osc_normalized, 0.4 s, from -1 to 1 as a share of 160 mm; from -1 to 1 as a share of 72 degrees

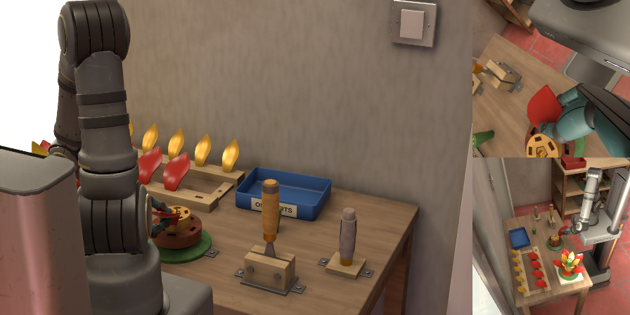R 312 75 899, 81 -45 -39, -54 -28 -79, 3, tips 13 32 104, 18 48 103, 3 47 101. Base. Camera -697 -588 1592, 80 41 -43, 45 -89 -1

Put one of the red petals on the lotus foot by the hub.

[0.007, -0.005, 0.004, 0.000, 0.000, 0.000, 1.00, 0.000, 0.000, 0.000, 0.000, 0.000, 0.000, 0.000, 0.000, 0.000, 0.000, 0.000, 0.000]
